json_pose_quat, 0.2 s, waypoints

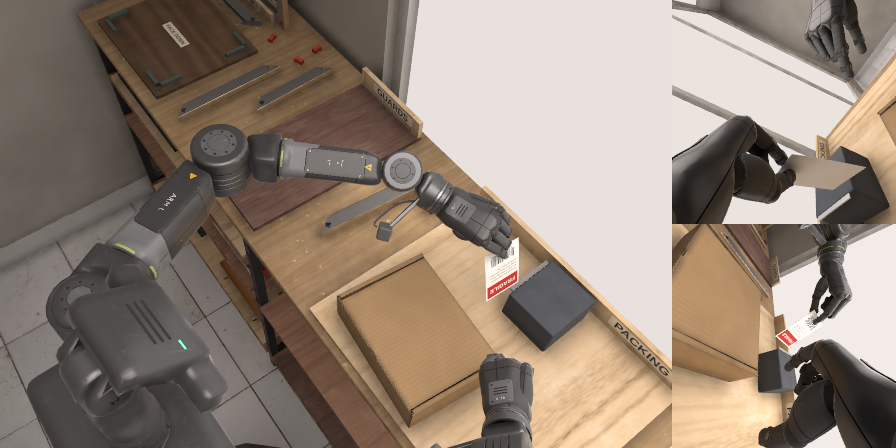R 482 -198 163, 50 -7 -86, 49 84 22, 53, tips 15 1 125, 15 93 125, 6 43 74, -9 40 66, -22 39 60. L 628 -25 212, 49 -45 -75, 4 86 -50, 0, tips 15 -41 123, 17 -53 125, 7 -45 65, -10 -43 58, -22 -41 52. Base. Camera 54 -307 1158, 34 44 -83, 79 -61 0
{"right": {"position": [0.482, -0.198, 0.163], "rotation": [0.259, 0.276, 0.925, 0.040], "gripper": 0.053, "thumb": [0.015, 0.001, 0.125], "index": [0.015, 0.093, 0.125], "middle": [0.006, 0.043, 0.074], "ring": [-0.009, 0.040, 0.066], "little": [-0.022, 0.039, 0.060]}, "left": {"position": [0.628, -0.025, 0.212], "rotation": [0.247, -0.048, 0.933, -0.256], "gripper": 0.000, "thumb": [0.015, -0.041, 0.123], "index": [0.017, -0.053, 0.125], "middle": [0.007, -0.045, 0.065], "ring": [-0.010, -0.043, 0.058], "little": [-0.022, -0.041, 0.052]}, "base": [0.000, 0.000, 0.000]}

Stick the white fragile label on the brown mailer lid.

{"right": {"position": [0.482, -0.199, 0.163], "thumb": [0.015, 0.000, 0.124], "index": [0.014, 0.092, 0.125], "middle": [0.006, 0.044, 0.073], "little": [-0.021, 0.039, 0.060]}, "left": {"position": [0.534, -0.016, 0.212], "rotation": [0.237, -0.019, 0.935, -0.264], "thumb": [0.017, -0.051, 0.120], "index": [0.019, -0.042, 0.121], "middle": [0.006, -0.045, 0.064], "ring": [-0.010, -0.042, 0.057], "little": [-0.022, -0.041, 0.051]}}
